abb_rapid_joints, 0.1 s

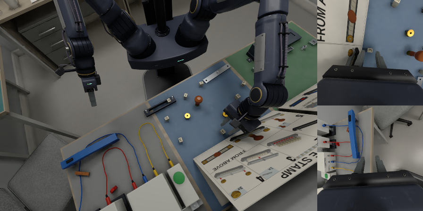R joints -20 -5 -38 129 -66 23 101, 397 -384 130, 53 -24 -81, -82 -37 -43, 32. L joints 0 48 7 68 -11 58 121, 618 143 69, 12 -27 -96, -92 -39 0, 32. Torso joints 440. Camera 734 -87 705, -40 -3 -92, 18 98 -12
T_ROB_R: MoveAbsJ [-20.2,-5.3,-38.2,129.3,-65.6,22.8,101.3], vmax, fine, tool0;
T_ROB_R: g_MoveTo 32.0;
T_ROB_L: MoveAbsJ [0.4,48.2,6.6,68.3,-11.3,57.7,121.0], vmax, fine, tool0;
T_ROB_L: g_MoveTo 32.2;
Set_torso [440.2];

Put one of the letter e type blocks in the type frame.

T_ROB_L: MoveAbsJ [0.8,49.3,6.4,68.9,-11.3,56.0,120.6], vmax, fine, tool0;
